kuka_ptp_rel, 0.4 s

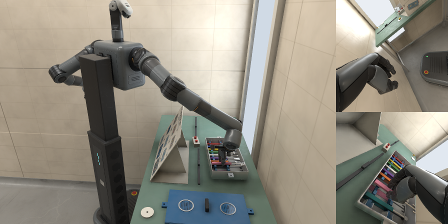R joints -36 72 3 67 136 -59 -108, 204 -636 69, 2 -1 -100, 74 68 1, 7, tips 17 34 124, 24 57 125, 6 57 125, -14 43 56. L joints -66 23 19 126 80 -57 -85, 113 378 65, 0 0 -100, -71 71 0, 19, tips 17 -29 123, 25 -65 124, 6 -64 124, -13 -40 67. Torso joints 865. Base. Camera -716 -1175 810, 64 65 -40, 71 -70 -1

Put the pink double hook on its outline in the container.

R: PTP_REL {A1 5.06, A2 -3.30, A3 -2.43, A4 -4.50, A5 -3.06, A6 -1.00, A7 -1.32}
R: GRIP(0.0)
L: PTP_REL {A1 0.04, A2 0.02, A3 0.06, A4 -0.14, A5 0.15, A6 -0.04, A7 -0.14}
L: GRIP(19.1)
